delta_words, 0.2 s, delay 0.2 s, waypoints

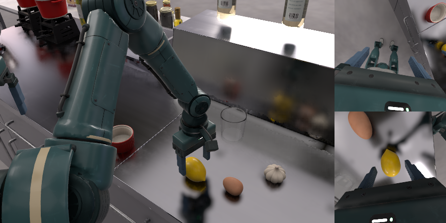R 32 633 593, -1 100 0, -79 -1 -61, 78. L -409 385 543, 0 100 0, 100 0 9, 110. Camera 689, -4 60 80, 100 7 0

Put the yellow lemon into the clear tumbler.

R left 2 down 26 tipaway 0 L right 0
